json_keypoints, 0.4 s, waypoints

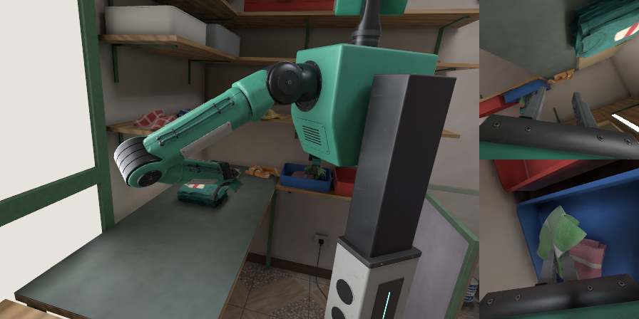R 721 -398 905, 48 -36 -80, -66 46 -60, 10. L 439 235 966, 74 -47 -48, 67 55 50, 46. Base. Camera -585 594 1387, 90 -34 -28, -34 -94 5
{"right": {"points": [663.5, -355.0, 1001.5, 730.5, -404.7, 914.0, 710.9, -390.8, 896.2]}, "left": {"points": [349.8, 291.3, 1023.5, 460.8, 252.7, 982.6, 416.9, 216.7, 949.9]}, "base": [0.0, 0.0, 0.000]}

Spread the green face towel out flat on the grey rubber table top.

{"right": {"points": [649.3, -344.1, 978.7, 706.3, -386.6, 881.1, 687.1, -372.8, 867.7]}}
